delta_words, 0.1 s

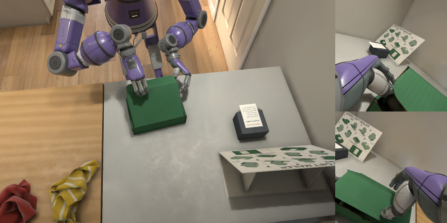R -107 839 555, 17 98 -10, 25 -14 -96, 60, tips 15 9 125, 21 84 125, 4 84 125, -13 85 121. L 41 919 582, -26 50 -83, -96 0 30, 3, tips 16 -37 125, 21 -56 126, 4 -53 125, -12 -51 121. Base. Camera 1030, -1 89 46, 100 1 0

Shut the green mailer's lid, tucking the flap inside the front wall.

R left 3 down 5 near 1 tipaway 0 open 1t500500500r500500500 L left 1 down 1 tipaway 0 close 3t501492498i499510496m500502499r501501499 B500500500
